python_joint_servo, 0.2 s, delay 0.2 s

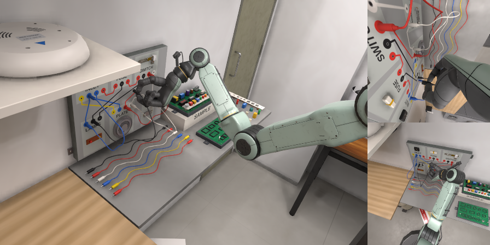R joints -26 37 90 46 -100 137, 595 476 287, -4 100 -6, -7 -6 -100, 0, tips 23 42 129, 25 66 130, 8 54 76, -13 52 68. Torso joints 732. Base. Camera -302 610 790, 78 -29 -55, -26 -96 13
arm.servo_j([-0.460, 0.653, 1.573, 0.811, -1.748, 2.388])
arm.gripper.move(0.000)
arm.move_thumb(0.023, 0.042, 0.129)
arm.move_index(0.025, 0.066, 0.130)
arm.move_middle(0.008, 0.054, 0.076)
arm.move_ring(-0.013, 0.052, 0.068)
torso.move(0.732)
base.move(0.000, 0.000, 0.000)

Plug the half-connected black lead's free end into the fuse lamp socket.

arm.servo_j([-0.471, 0.751, 1.387, 0.794, -1.684, 2.344])
arm.gripper.move(0.001)
arm.move_thumb(0.022, 0.047, 0.126)
arm.move_index(0.026, 0.061, 0.128)
arm.move_middle(0.008, 0.054, 0.075)
